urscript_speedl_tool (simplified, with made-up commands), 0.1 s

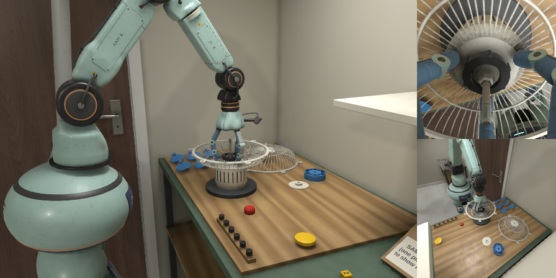R 63 359 1102, 0 100 -1, -51 -1 -86, 69, tips 0 -42 146, 36 21 146, -37 22 146. Base. Camera 494, -1 27 96, 100 3 0

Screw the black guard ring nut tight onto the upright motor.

speedl(in_tool([0.000, 0.000, 0.000, -0.02, 0.01, -1.97]), a=5)
rq_move(130)
set_thumb([0.000, 0.000, 0.000])
set_index([0.000, 0.000, 0.000])
set_middle([0.000, 0.000, 0.000])
set_base([0.000, 0.000, 0.00])
